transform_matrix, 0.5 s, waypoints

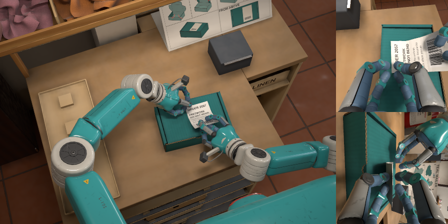R 435 -18 107, 87 27 -41, 47 -69 54, 18, tips 0 -15 123, 16 0 123, 0 16 123, -16 0 123. L 529 12 96, -5 -64 -77, -75 -49 45, 14, tips 0 13 123, 14 0 123, 0 -14 123, -14 0 123. Base. Camera -1 225 1168, 43 -13 -89, -33 -94 -2
right matrix: 0.135 0.472 0.871 0.435 0.667 -0.693 0.272 -0.018 0.732 0.545 -0.408 0.107; gripper: 0.018; thumb: 0.000 -0.015 0.123; index: 0.016 0.000 0.123; middle: 0.000 0.016 0.123; ring: -0.016 0.000 0.123
left matrix: 0.663 -0.747 -0.049 0.529 -0.596 -0.487 -0.639 0.012 0.453 0.452 -0.768 0.096; gripper: 0.014; thumb: 0.000 0.013 0.123; index: 0.014 0.000 0.123; middle: 0.000 -0.014 0.123; ring: -0.014 0.000 0.123
base: 0.000 0.000 0.000

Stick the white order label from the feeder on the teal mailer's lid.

right matrix: 0.135 0.472 0.871 0.437 0.667 -0.693 0.273 -0.022 0.733 0.544 -0.409 0.102; gripper: 0.000; thumb: 0.000 -0.005 0.123; index: 0.006 0.000 0.124; middle: 0.000 0.006 0.123; ring: -0.006 0.000 0.124
left matrix: 0.662 -0.747 -0.052 0.530 -0.598 -0.486 -0.638 0.047 0.451 0.453 -0.769 0.075
